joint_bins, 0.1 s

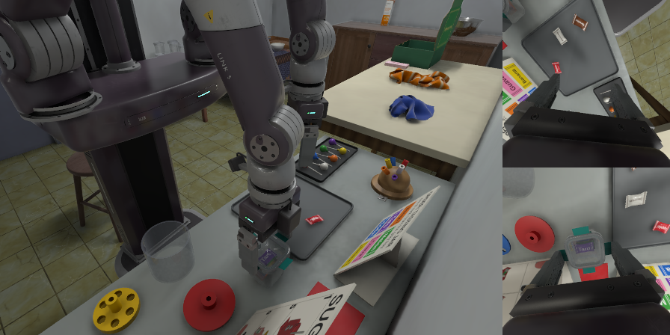R joints -14 38 30 87 0 24 18, 452 -91 80, 0 0 -100, 8 100 0, 89. L joints -10 21 28 111 1 20 52, 382 131 147, 1 -1 -100, -69 72 -1, 94. Torso joints 619. Base. Camera 608 -345 468, -49 64 -59, 80 60 0

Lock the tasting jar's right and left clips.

128 130 129 127 129 125 127 164 128 128 128 128 128 128 128 255 128 128 128 128
